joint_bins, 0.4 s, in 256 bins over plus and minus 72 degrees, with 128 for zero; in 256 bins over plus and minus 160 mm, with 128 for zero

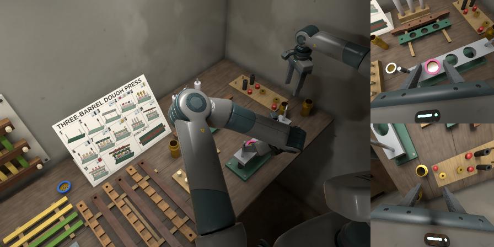R joints 108 33 -112 58 -71 88 -64, 761 -346 137, 0 1 -100, 100 -7 0, 73. L joints 113 1 -108 121 -108 88 132, 536 -49 111, 60 11 -79, 19 -98 0, 70. Torso joints 583. Base. Camera -39 345 997, 65 -14 -75, -28 -96 -6

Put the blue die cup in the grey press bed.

128 128 128 128 128 128 128 145 139 136 139 127 142 131 116 140 128 128 128 128
